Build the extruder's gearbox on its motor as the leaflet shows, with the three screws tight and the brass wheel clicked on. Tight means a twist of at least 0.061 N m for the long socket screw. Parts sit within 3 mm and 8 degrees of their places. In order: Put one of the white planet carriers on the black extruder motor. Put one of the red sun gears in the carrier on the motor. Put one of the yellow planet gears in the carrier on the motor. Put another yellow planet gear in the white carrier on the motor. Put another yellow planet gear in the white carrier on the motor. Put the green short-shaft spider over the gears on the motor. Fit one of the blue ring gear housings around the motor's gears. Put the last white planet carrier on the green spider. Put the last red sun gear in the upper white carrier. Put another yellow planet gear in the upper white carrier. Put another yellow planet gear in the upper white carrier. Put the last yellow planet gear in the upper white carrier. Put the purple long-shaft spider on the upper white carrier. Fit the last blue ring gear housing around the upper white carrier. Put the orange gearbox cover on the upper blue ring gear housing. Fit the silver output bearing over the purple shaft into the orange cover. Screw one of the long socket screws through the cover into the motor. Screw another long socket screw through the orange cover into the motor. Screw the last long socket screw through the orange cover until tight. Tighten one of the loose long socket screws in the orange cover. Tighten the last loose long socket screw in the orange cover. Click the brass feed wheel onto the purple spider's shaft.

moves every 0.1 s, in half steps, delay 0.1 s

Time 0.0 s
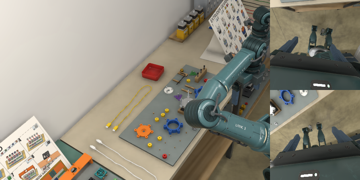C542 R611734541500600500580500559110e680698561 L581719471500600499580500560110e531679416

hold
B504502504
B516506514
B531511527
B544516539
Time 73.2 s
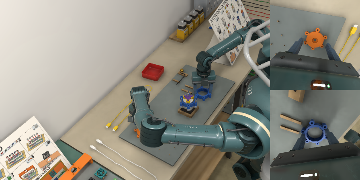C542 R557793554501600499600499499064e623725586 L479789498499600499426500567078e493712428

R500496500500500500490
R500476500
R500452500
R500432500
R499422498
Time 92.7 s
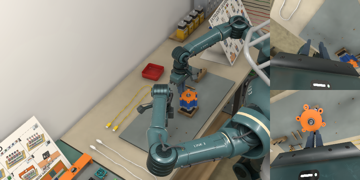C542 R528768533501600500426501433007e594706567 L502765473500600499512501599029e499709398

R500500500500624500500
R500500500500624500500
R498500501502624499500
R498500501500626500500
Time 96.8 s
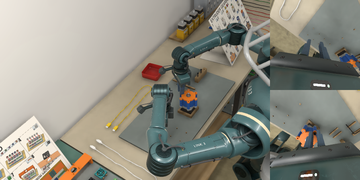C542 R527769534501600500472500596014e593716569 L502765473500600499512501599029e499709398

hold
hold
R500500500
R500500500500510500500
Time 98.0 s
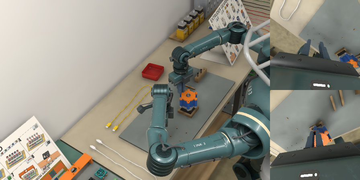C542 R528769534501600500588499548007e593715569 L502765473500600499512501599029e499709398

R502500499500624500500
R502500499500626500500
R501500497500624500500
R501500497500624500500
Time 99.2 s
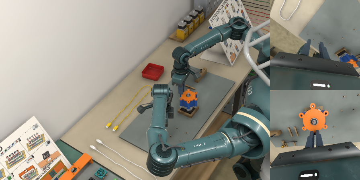C542 R528769533501600499443500418007e594708568 L502765473500600499512501599029e499709398

R498498501500624500500e499478494
R498498501500626500500
R498498501502624499500
R498498501502626499500
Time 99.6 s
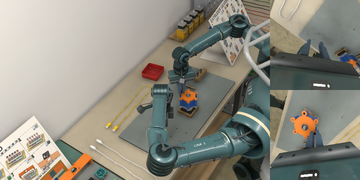C542 R528769533501600499400500494007e594705567 L502765473500600499512501599029e499709398

R499498503502624499500
R499498503500616500510
R501498502500576500507
hold
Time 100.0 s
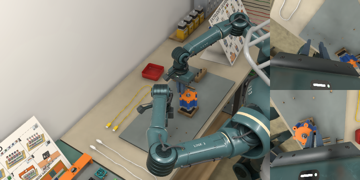C542 R527769533501600500429501570013e594701565 L502765473500600499512501599029e499709398

hold
R500502500500492500500
R500502500500450500500
R502500499500404500500
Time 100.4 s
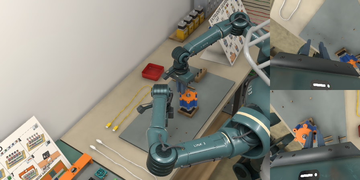C542 R528769533501600500429501570014e594701565 L502765473500600499512501599029e499709398

R502500499500380500500
R500500500500376500500
R500500500500376500500
R500500500500376500500
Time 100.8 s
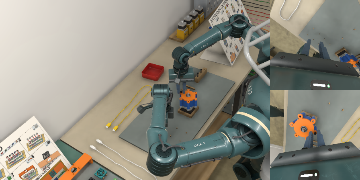C542 R528769533501600500400501494014e594704567 L502765473500600499512501599029e499709398

R502500499500374500500
R502500499500376500500
R500500500500374500500
R500500500500376500500
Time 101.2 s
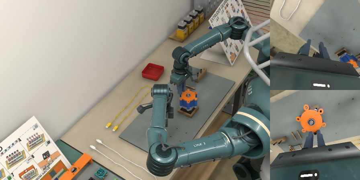C542 R528769533501600500443500418014e594708568 L502765473500600499512501599029e499709398

R501500502500376500500
R501500502500376500500
R498500501498374501500e501506502
R498500501500374500500
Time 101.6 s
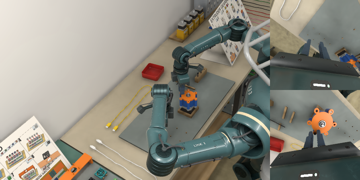C542 R528769533501600500528500404014e594711569 L502765473500600499512501599029e499709398

R501500502500376500500
R500500500500376500500
R500500500499376498500
R498500501500376500500
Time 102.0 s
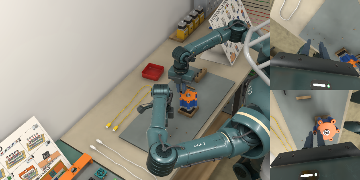C542 R528769534501600500593499462014e594712569 L502765473500600499512501599029e499709398

R498500501500376500500
R500500500500376500500
R499500498500376500500
R499500498500376500500
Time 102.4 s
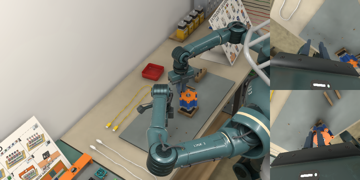C542 R528769534501600500587499549014e593714569 L502765473500600499512501599029e499709398

R500500500500374500500
R500500500500374500500
R499500498500376500500
R499500498500384500500
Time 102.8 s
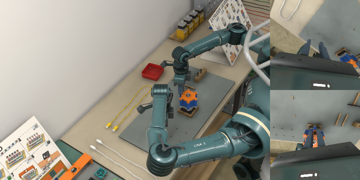C542 R528769534501600500516500599014e593716569 L502765473500600499512501599029e499709398

R499500498500424500500
hold
hold
hold
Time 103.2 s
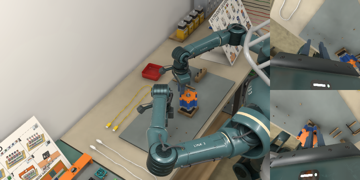C542 R528769533500600500472500596014e593717569 L502765473500600499512501599029e499709398

R501502502
R499502503500500500486
hold
hold
hold
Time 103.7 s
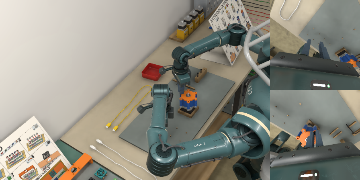C542 R528769533501600500472500596007e593717569 L503765473500600499512501599029e499709398

R498500501500508500500
R498500501500550500500
R498500501502596499500e498486496
R498500501502620499500
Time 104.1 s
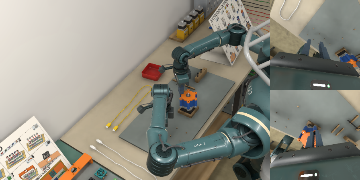C542 R528769533501600500495500600007e593717569 L503765473500600499512501599029e499709398

R501500502500624500500
R501500502501624502500
R501500502500626500500
R501500502500626500500
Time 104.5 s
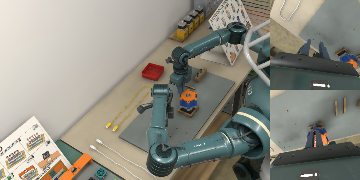C542 R528769534501600500574499567007e593715569 L502765473500600499512501599029e499709398

R501500502500624500500
R501500502500624500500
R501500502502626499500
R500500500502626499500
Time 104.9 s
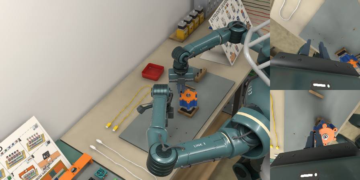C542 R528769534501600499599499484007e594714569 L502765473500600499512501599029e499709398

R500500500502624499500
R500500500500624500500e504484500
R500500500500624500500
R500500500500624500500
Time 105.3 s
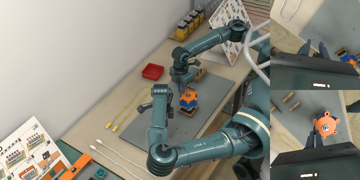C542 R528769533501600499549499413007e594712569 L502765473500600499512501599029e499709398

R500500500502626499500
R500500500502624499500
R500500500502624499500
R500500500500624500500
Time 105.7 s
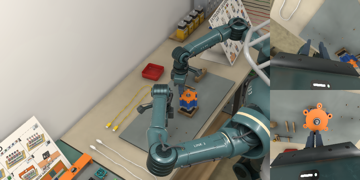C542 R528769533501600499463500407007e594709568 L502765473500600499512501599029e499709398

R500500500502626499500
R500500500502624499500
R498500501502624499500e499480492
R498500501500624500500
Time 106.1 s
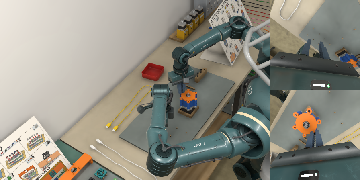C542 R528769533501600500404501471007e594707567 L502765473500600499512501599029e499709398

R498500501500626500500
R498500501500626500500
R498500501502616499510
R498500501502576499507
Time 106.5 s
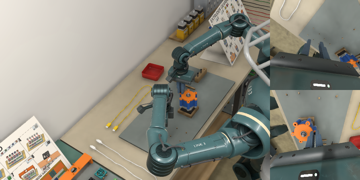C542 R528769533501600499418501557008e594703566 L503765473500600499512501599029e499709398

hold
hold
R500500500500492500500
R500500500500450500500
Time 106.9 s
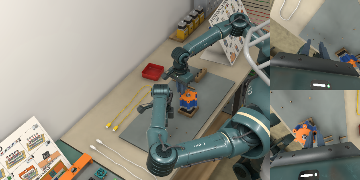C542 R527769533501600500432501574014e594702565 L502765473500600499512501599029e499709398

R502500499498404501500
R502500499498380501500
R502500499500376500500
R500500500500376500500
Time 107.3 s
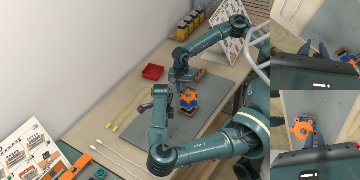C542 R528769533501600499401501516014e594704567 L502765473500600499512501599029e499709398

R502500499500374500500
R500500500500376500500
R500498500500376500500
R500500500500374500500e501506502
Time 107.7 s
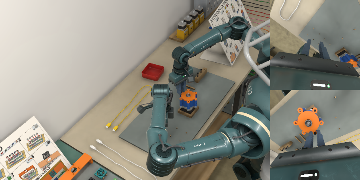C542 R528769533501600500426500433014e594708568 L502765473500600499512501599029e499709398

R500500500500376500500
R501500502500376500500
R501500502500376500500
R501500502498374501500
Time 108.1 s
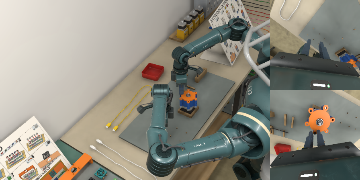C542 R528769534501600500506500400014e594710568 L502765473500600499512501599029e499709398

R500500500498374501500
R500500500500376500500
R500500500500376500500
R500500500500376500500
